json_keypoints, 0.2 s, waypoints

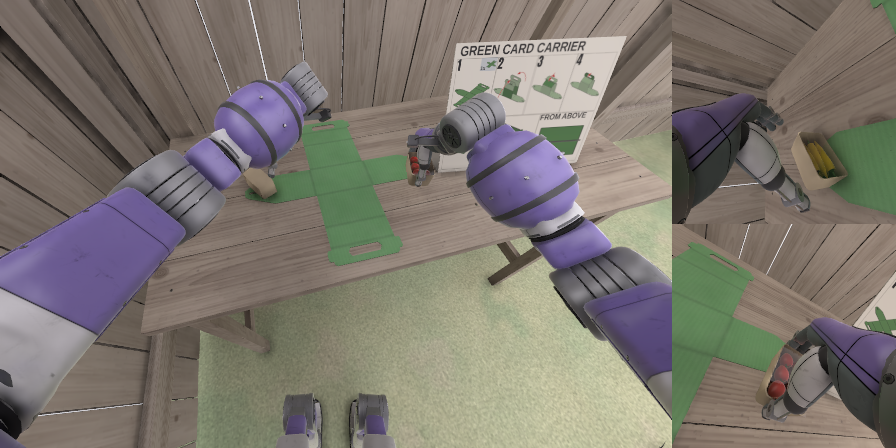R 598 -199 879, 0 0 -100, 100 -3 0, 73, tips 15 3 125, 21 91 125, 4 92 125, -12 91 121. L 608 193 893, -37 36 -86, -71 -71 1, 96, tips 15 12 123, 21 -106 124, 4 -106 125, -13 -107 122. Base. Head 0 57. Camera 154 0 1307, 55 0 -84, 0 -100 0
{"right": {"points": [598.0, -198.9, 998.8, 551.6, -197.8, 878.7, 644.9, -200.2, 878.9], "thumb": [15.4, 3.1, 124.6], "index": [20.7, 91.1, 125.4], "middle": [3.9, 91.7, 125.4], "ring": [-12.1, 91.5, 121.4]}, "left": {"points": [651.7, 150.6, 996.2, 566.8, 152.4, 893.5, 648.9, 234.4, 892.6], "thumb": [14.7, 12.1, 122.8], "index": [21.1, -105.8, 124.0], "middle": [4.0, -106.1, 125.5], "ring": [-12.6, -107.1, 121.7]}, "base": [0.0, 0.0, 0.000], "head": [0.000, 0.994]}

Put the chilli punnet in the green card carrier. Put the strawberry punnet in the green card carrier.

{"right": {"points": [597.9, -198.8, 999.1, 558.9, -198.0, 879.0, 637.5, -200.0, 879.2], "thumb": [15.6, 13.1, 125.1], "index": [20.1, 85.0, 126.4], "middle": [4.0, 89.2, 125.3], "ring": [-11.7, 88.7, 121.4]}, "left": {"points": [649.7, 149.6, 968.2, 564.8, 151.4, 865.5, 646.9, 233.4, 864.6], "thumb": [14.7, 12.4, 123.5], "index": [21.1, -106.0, 124.0], "middle": [4.0, -106.3, 125.5], "ring": [-12.6, -107.2, 121.7]}, "base": [-0.1, 0.1, 0.000]}
